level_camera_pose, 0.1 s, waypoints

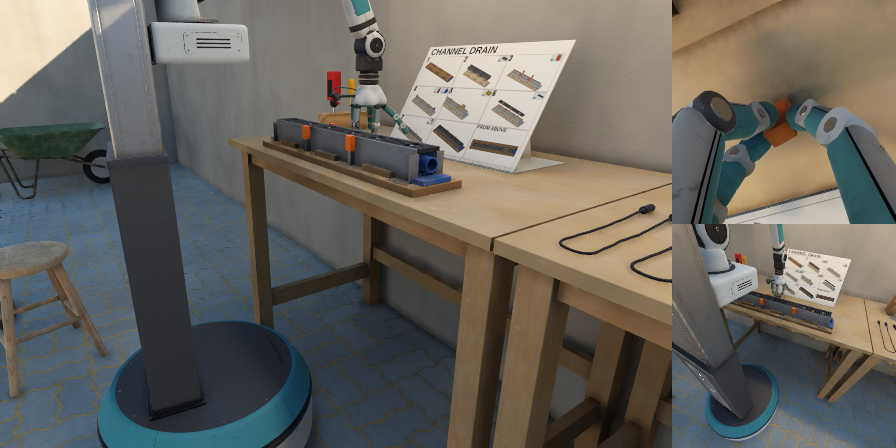R 93 202 1329, -1 100 0, 70 0 71, 154, tips 0 -20 147, 15 -5 150, 69 95 129, -69 95 129, -16 -5 150. Base. Camera 1100, 0 34 94, 100 1 0
R523551582499600500570500571154t500500500i500500500m500500500r500500500l500500500 B500500500

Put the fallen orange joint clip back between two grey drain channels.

R524535579500600500586500551154i493500497l508500497 B500501500
